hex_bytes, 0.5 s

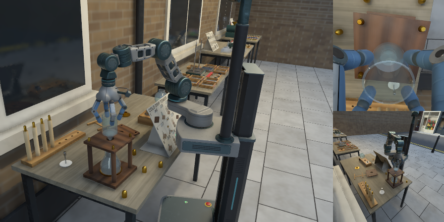R -232 529 1142, 0 100 1, -91 0 -42, 67, tips 0 -43 157, 43 0 157, 0 43 157, -43 0 157. Base. Camera 835, 2 39 92, 100 -6 0

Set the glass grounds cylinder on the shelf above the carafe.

8017FB891800800800ACF8008008008017F37F48008008008007F37F5800800800
